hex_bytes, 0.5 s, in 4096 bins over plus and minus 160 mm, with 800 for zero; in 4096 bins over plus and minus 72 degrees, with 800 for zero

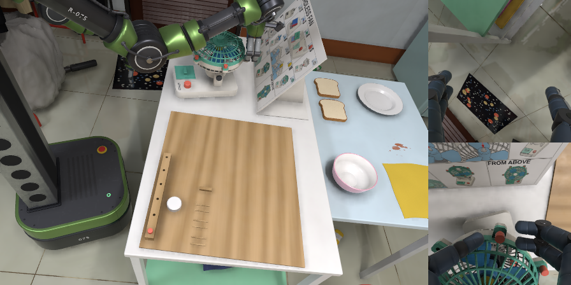R 187 611 859, 2 100 -1, 1 -1 -100, 38, tips 0 -28 130, 12 27 131, -12 27 131. L -227 1023 1181, 32 92 22, -76 39 -52, 126, tips 0 75 145, 12 -74 147, -12 -74 147. Base. Camera 1578, 9 79 61, 99 -11 0

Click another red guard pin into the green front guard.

8566DD7A58147E2800B28800800800800800800800800800800800800800800800000800800800800800800800800800800800800
